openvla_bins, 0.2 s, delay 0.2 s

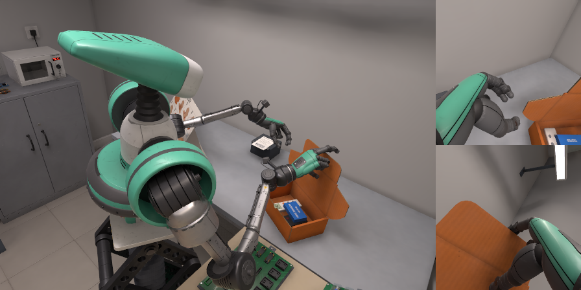R 381 65 1015, 88 20 42, 39 -82 -41, 96, tips 15 -12 123, 24 104 125, 6 106 125, -10 40 66, -22 39 60. L 281 -6 1230, 32 94 -10, -85 24 -47, 36, tips 15 -22 124, 24 -72 125, 6 -72 125, -10 -40 66, -21 -39 60. Base. Camera 843, 5 -84 -54

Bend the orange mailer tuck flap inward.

129 131 130 124 121 140 235 128 134 129 128 127 129 128 126 129 128 128 128 129 128 127 128 128 128 128 128 128 95 128 128 128 128 128 128 128 128 128 128 128 128 128 128 128 128 128 128
